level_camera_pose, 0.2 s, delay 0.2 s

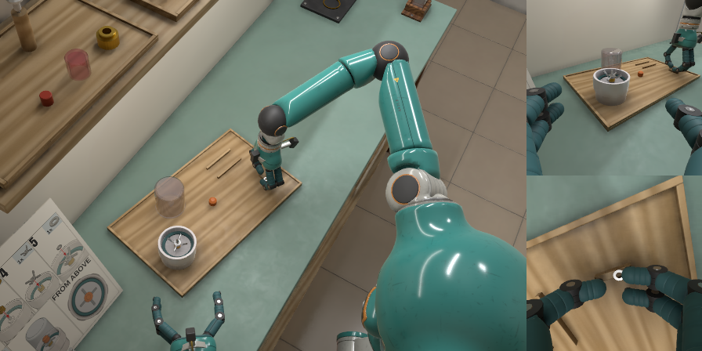R 114 1300 900, -1 100 1, 51 1 -86, 14, tips 0 -16 129, 12 15 131, -12 15 131. L -55 1204 507, -18 17 97, 98 -1 18, 108, tips 0 63 145, 12 -62 147, -12 -62 147. Base. Camera 1321, 7 82 57, 100 -9 0
R528825475499600501551501414014t500500500i500500500m500500500 L486801377482517597598499518108t500500500i500500500m500500500 B500500500

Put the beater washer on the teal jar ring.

R529825474499600501551501414012t500502499i500499499m500499499 Lt500499500i500499500m500499500
